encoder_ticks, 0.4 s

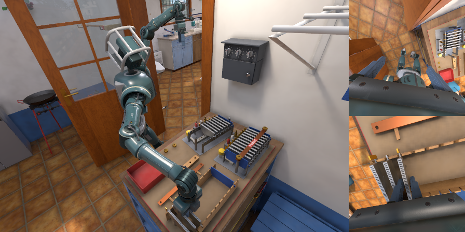R joints 69 96 -81 52 -80 81 10, 236 -762 983, 0 0 -100, 82 58 0, 19. L joints 160 9 -135 54 -23 115 -148, 396 131 1448, 0 0 -100, 0 -100 0, 110. Torso joints 450. Base. Camera 193 -1086 1683, 7 82 -57, 99 -14 -9
2829,3141,1121,2638,1135,2975,2163,19,3869,2152,514,2668,1792,3361,365,110,450,0,0,2048

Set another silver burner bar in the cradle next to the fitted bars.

2829,3141,1121,2638,1135,2975,2163,0,3869,2152,514,2668,1792,3361,365,110,450,0,0,2048
